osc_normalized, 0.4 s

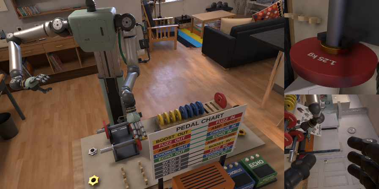R 441 -277 369, 18 98 4, -1 -4 100, 45, tips 0 -32 145, 23 31 146, 0 31 146, -23 31 147. L 675 275 116, 56 20 -80, -76 -27 -60, 126, tips 0 76 145, 23 -102 130, 0 -74 147, -23 -102 130. Base. Camera 1453 372 980, -81 -5 -59, -1 100 -8

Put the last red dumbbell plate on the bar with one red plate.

[-0.003, 0.000, 0.001, 0.000, 0.000, 0.000, 0.28, 0.000, 0.000, 0.000, 0.000, 0.000, 0.000, 0.000, 0.000, 0.000, 0.000, 0.000, 0.000, -0.433, 0.066, 0.226, -0.032, 0.091, -0.001, -1.00, 0.000, 0.001, -0.006, 0.000, 0.000, 0.000, 0.000, 0.000, 0.000, 0.000, 0.000, 0.000, 0.000, 0.000, 0.000]
